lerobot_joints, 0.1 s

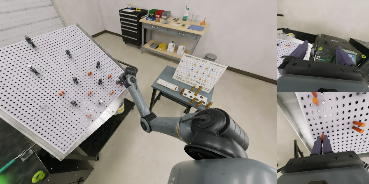R joints 31 1 30 90 21 -90 41, 612 -475 1003, 51 -2 -86, 86 -4 51, 10. L joints -11 146 40 115 -75 55 149, 383 261 1338, 0 0 -100, 0 100 0, 94. Torso joints 485. Base. Head -60 52. Camera 198 -65 1611, 31 -53 -79, -86 -51 0
{"right_j1.pos": 31.2, "right_j2.pos": 1.4, "right_j3.pos": 29.8, "right_j4.pos": 89.9, "right_j5.pos": 21.0, "right_j6.pos": -90.4, "right_j7.pos": 41.2, "right_grip.pos": 11, "left_j1.pos": -11.2, "left_j2.pos": 145.5, "left_j3.pos": 39.9, "left_j4.pos": 114.6, "left_j5.pos": -74.9, "left_j6.pos": 55.2, "left_j7.pos": 148.9, "left_grip.pos": 100, "t1.pos": 484.7, "forward.pos": 0.0, "left.pos": 0.0, "turn_left.pos": 0.0, "pan.pos": -59.6, "tilt.pos": 52.3}

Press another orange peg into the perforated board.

{"right_j1.pos": 31.9, "right_j2.pos": 0.9, "right_j3.pos": 30.3, "right_j4.pos": 87.7, "right_j5.pos": 20.8, "right_j6.pos": -88.5, "right_j7.pos": 41.0, "right_grip.pos": 0, "left_j1.pos": -11.2, "left_j2.pos": 145.5, "left_j3.pos": 39.9, "left_j4.pos": 114.6, "left_j5.pos": -74.9, "left_j6.pos": 55.2, "left_j7.pos": 148.9, "left_grip.pos": 100, "t1.pos": 484.7, "forward.pos": 0.1, "left.pos": 0.0, "turn_left.pos": 0.0, "pan.pos": -59.5, "tilt.pos": 52.3}
